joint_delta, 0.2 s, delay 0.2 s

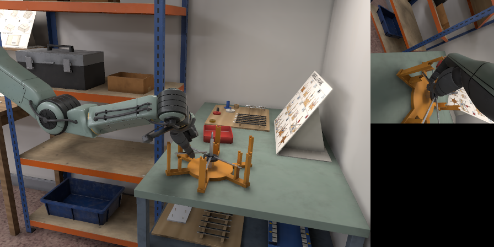R joints 50 54 53 53 -103 -113, 653 -417 75, 47 -4 -88, 34 93 14, 0, tips 20 46 148, 22 66 150, 8 54 76, -13 51 68. Torso joints 539. Base. Camera 154 -1156 470, 51 80 -32, 85 -53 3

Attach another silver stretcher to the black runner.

R499494510494506502500t502512496i502487495m500500501r500499501 B500500500
